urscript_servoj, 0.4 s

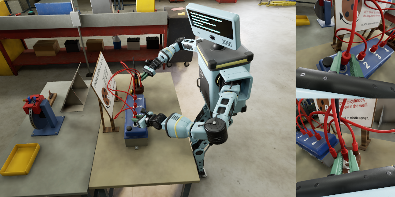R joints 67 67 -77 110 -133 10 24, 534 -240 187, 71 59 -39, 64 -77 0, 15. L joints 92 64 -99 102 -98 8 -1, 581 252 217, 69 -58 -43, -64 -77 0, 23. Torso joints 497. Base. Camera 524 1100 1083, -3 -77 -64, -100 5 -1
servoj([1.1720, 1.1688, -1.3477, 1.9173, -2.3220, 0.1677, 0.4264]) # right
rq_move(219) # right
servoj([1.6043, 1.1091, -1.7279, 1.7731, -1.7106, 0.1448, -0.0119]) # left
rq_move(203) # left
set_torso([0.497])
set_base([0.000, 0.000, 0.0000])

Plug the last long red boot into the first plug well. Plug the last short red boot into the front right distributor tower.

servoj([1.1034, 1.1512, -1.2993, 1.9000, -2.3733, 0.1538, 0.4388]) # right
rq_move(255) # right
servoj([1.5714, 1.1011, -1.7214, 1.7647, -1.7593, 0.1246, 0.0192]) # left
rq_move(252) # left
